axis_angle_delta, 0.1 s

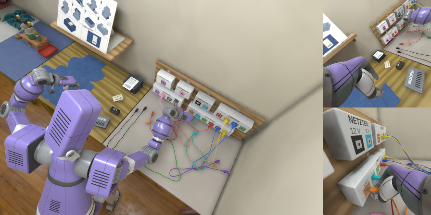R 631 -516 95, 61 -19 -77, -26 -97 4, 4, tips 17 34 125, 16 60 125, 7 46 62, -10 44 56. L 458 219 263, 0 -1 -100, -82 57 -1, 15, tips 15 -25 124, 15 -68 125, 6 -43 75, -10 -40 67. Base. Camera -61 -382 1251, 51 5 -86, 27 -96 10

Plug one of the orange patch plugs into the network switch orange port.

right position: 0.3 -0.1 0.0; gripper: 0.0; thumb: 0.1 1.3 -0.4; index: 0.2 -1.2 -0.5; middle: 0.0 0.0 0.0; ring: 0.0 0.0 0.0
left position: 0.0 0.0 0.0; gripper: 1.6; thumb: 0.0 0.1 0.0; index: 0.1 0.0 0.0; middle: 0.0 0.0 0.0; ring: 0.0 0.0 0.0
base: 0.0 0.0 0.0
